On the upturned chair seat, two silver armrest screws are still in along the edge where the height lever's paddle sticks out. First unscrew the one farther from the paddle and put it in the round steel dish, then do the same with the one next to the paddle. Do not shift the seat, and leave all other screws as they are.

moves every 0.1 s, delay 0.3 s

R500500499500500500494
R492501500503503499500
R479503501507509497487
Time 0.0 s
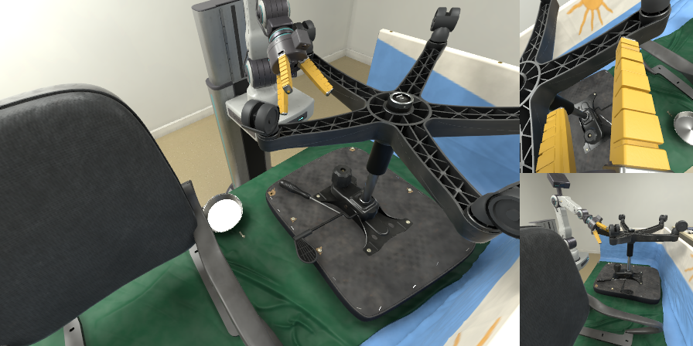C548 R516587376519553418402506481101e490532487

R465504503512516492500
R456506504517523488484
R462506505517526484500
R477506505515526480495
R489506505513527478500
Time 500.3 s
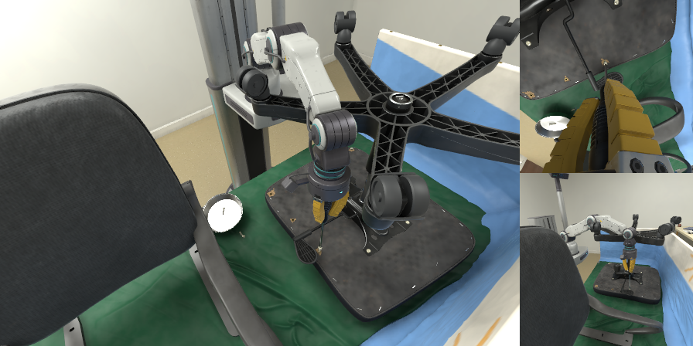C548 R528640335502600493549493413016e511566402

R500503499499447504500
R500503499499467502500
R500503499499488501500
hold
hold
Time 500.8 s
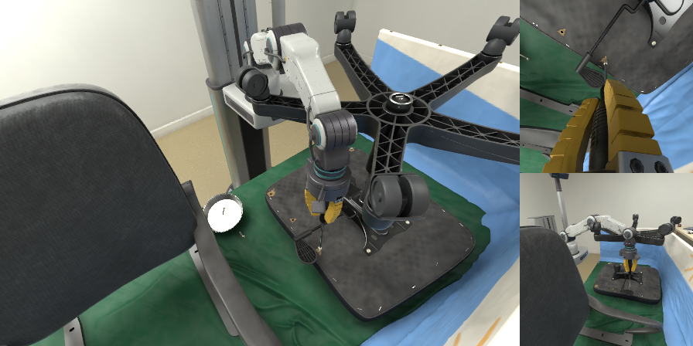C548 R528640335502600493600498492016e511566402

R500498500500505499500
R500494500500513499500
R500493500500530498500
R499497500500546497500
R499499500501553496500
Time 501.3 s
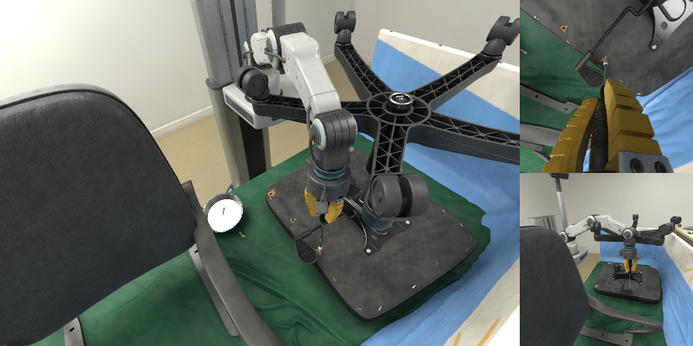C548 R528640335502600493600498491016e511566403

R499499500501554496500
R500500501501554496500
R500500501501554496500
R500499500502554496500
R500499500502554496500
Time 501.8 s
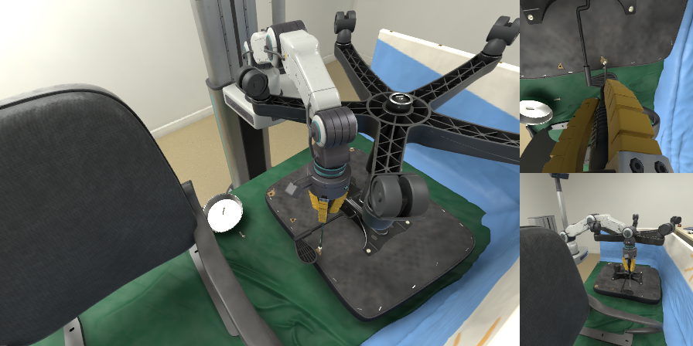C548 R528639335502600492556493418016e511565403

R499500500501554496500
R499500501501554496500
R500499501501554496500
R500499500502554496500
R500499500502554496500
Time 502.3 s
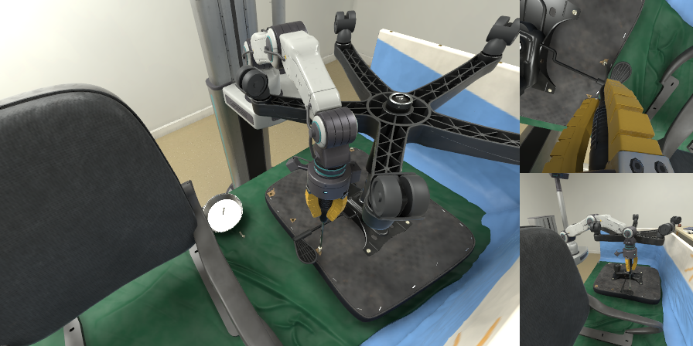C548 R528639335502600493459494409016e511565403

R499500500502555496500
R500500501501555497500
R500500501501554497500
R500499500501554497500
R499499500501554497500
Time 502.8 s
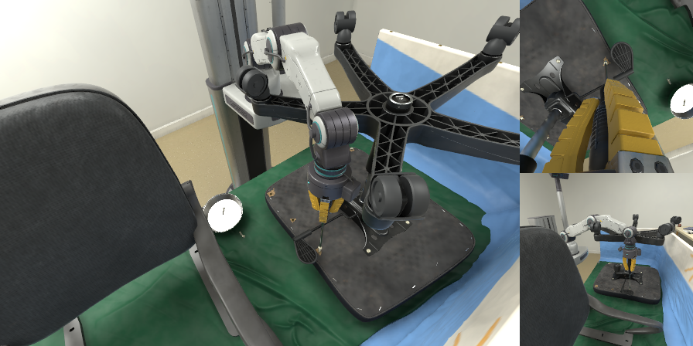C548 R528639335501600494401501488016e511566402

R499499500501554497500
R500499500501555497500
R500499500500555497500
R500500501500554497500
R500499501500554497500
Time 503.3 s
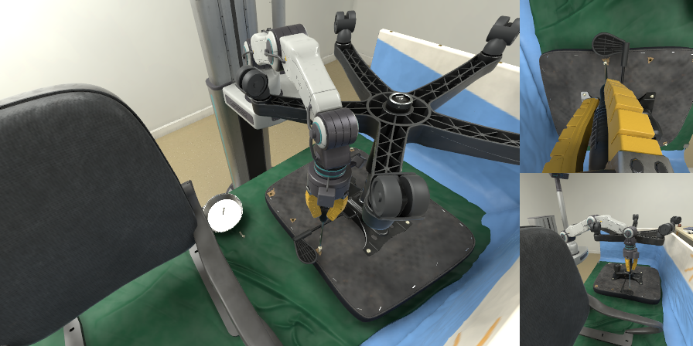C548 R528639335501600494438505578016e511567402

R500499500501551497500
R500499500500532498500
R499500500500511499500
hold
hold
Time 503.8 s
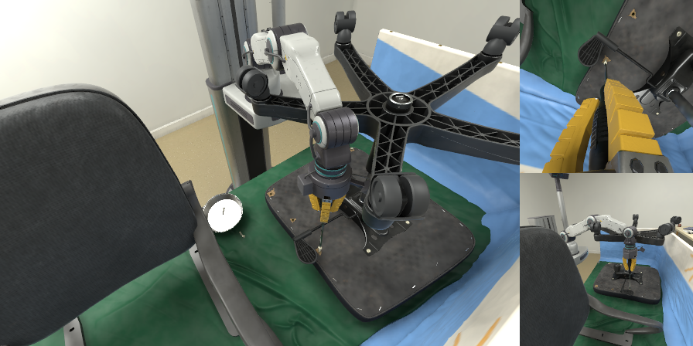C548 R528639335501600494529505596016e511566402

R500501501500500500500
R500503501
R500505501
R499506500500496500500
R499504500500477501500
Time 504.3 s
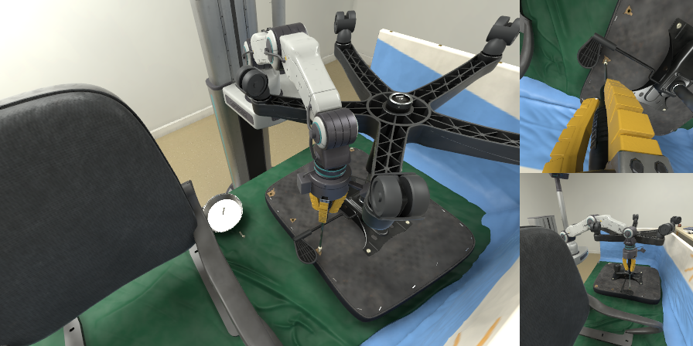C548 R528639335502600494532506594016e511566402

R499503500500457503500
R499503500499446503500
R499503501499444503500
R500503500500444504500
R500503500500444504500
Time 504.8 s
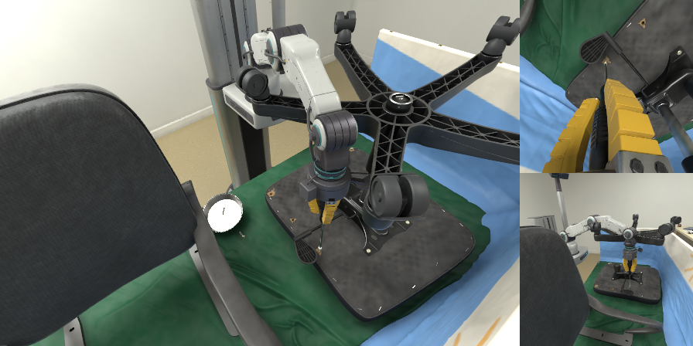C548 R528640335502600494490506599016e511567402

R500503501499443504500
R499503501499443503500
R500503500499444504500
R500503500499444504500
R500503500499444504500
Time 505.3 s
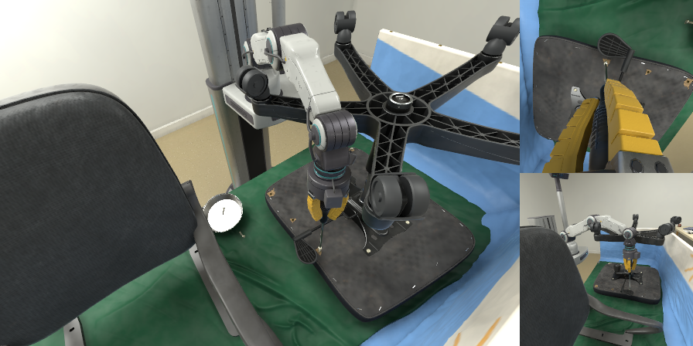C548 R528640335502600493409504541016e511567402

R500503500499444504500
R500503500499444504500
R500503500499444504500
R500503500499444504500
R499503500499443504500
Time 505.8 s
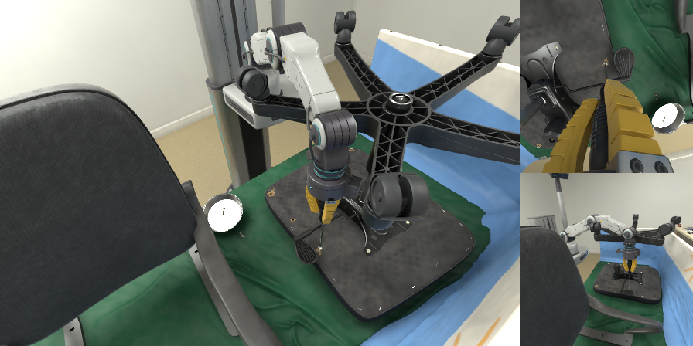C548 R528640335502600493418497442016e511566402

R499503500498443504500
R499503500498444504500
R500503499499444504500
R500503499499444504500
R500503500499444504500
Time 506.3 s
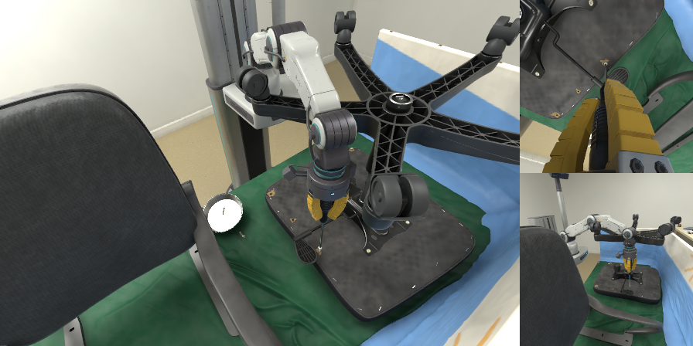C548 R528640335502600493510492401016e511566403

R499503500498444504500
R499503500499444504500
R500503499499448504500
R500503499499467502500
R499504500499487501500
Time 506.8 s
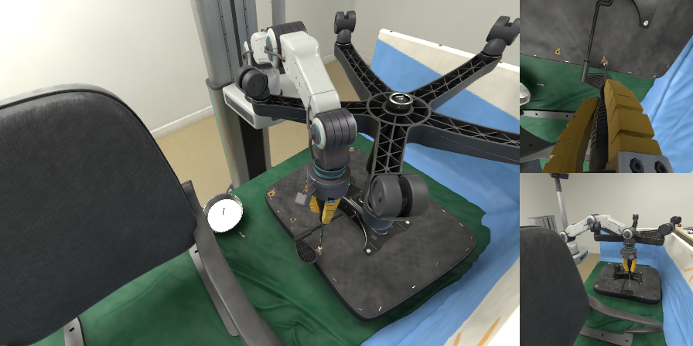C548 R528640335502600493591495458016e511566403

hold
R500503499500500500500
hold
hold
R499499500500505499500
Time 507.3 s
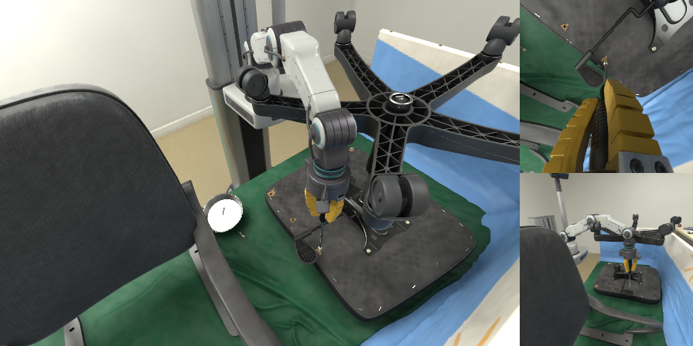C548 R528640335502600493600498497016e511565403

R499495500500514499500
R499494500500531498500
R500496500500546497500
R500499501501552496500
R500500501501553496500
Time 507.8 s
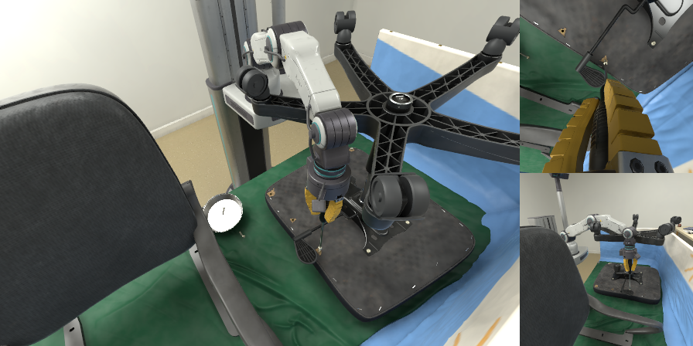C548 R528639335502600493598497481016e511565403

R499499500501554496500
R499499500501554496500
R500499500502554496500
R500500500502554496500
R500500501501554496500
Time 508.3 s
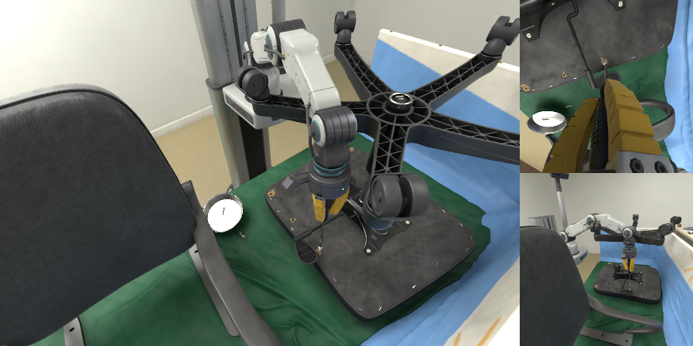C548 R528639335502600492538492408016e511565403

R499500501501555496500
R500499500502555496500
R500499500502554496500
R500500500501554496500
R499499501501554496500
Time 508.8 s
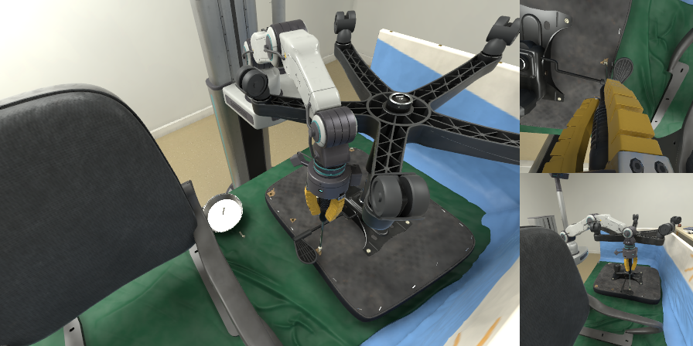C548 R528639335502600493441495419016e511565403

R499499501502554497500
R500499500502554497500
R500500500501555497500
R500499500500555497500
R500499500500554497500
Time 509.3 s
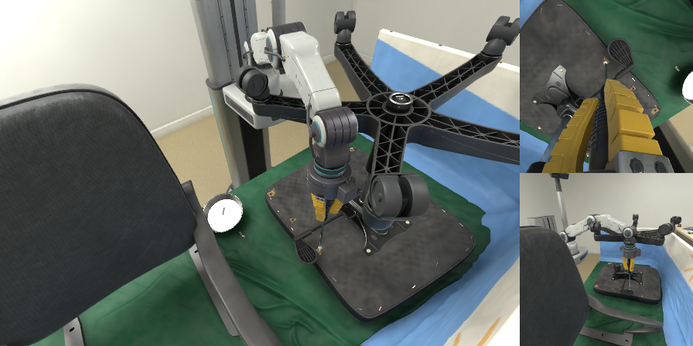C548 R528639335501600494400502508016e511566403

R500500500501554497500
R500500501501554497500
R499499501501554497500
R499499500500555497500
R499499500500551497500
